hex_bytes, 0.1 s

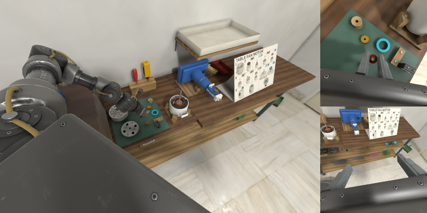R 535 277 56, 4 56 83, 91 -36 20, 110. L -87 651 484, 37 84 41, 74 0 -67, 20. Base. Head 33 52. Camera 718, 0 79 62, 100 0 0

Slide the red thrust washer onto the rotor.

8008008008008008000008E88577638267FF7C5DBA800800800800800
